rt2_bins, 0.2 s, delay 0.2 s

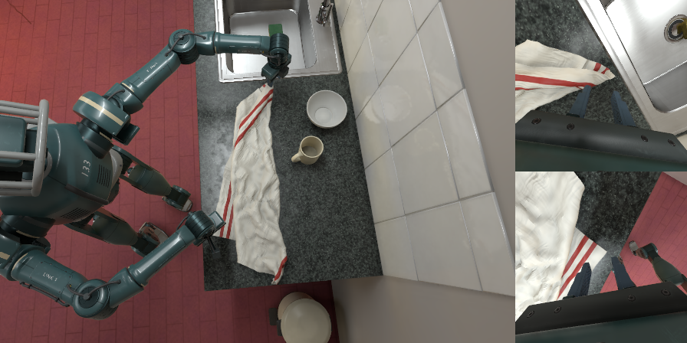R 462 93 79, 2 -1 -100, -33 -94 0, 38. L 353 693 75, -4 1 -100, 18 98 0, 38. Camera 641 109 1153, -14 22 -97, 86 52 -1

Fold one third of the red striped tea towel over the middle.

0 128 129 114 128 128 128 167 121 131 116 128 130 83 167
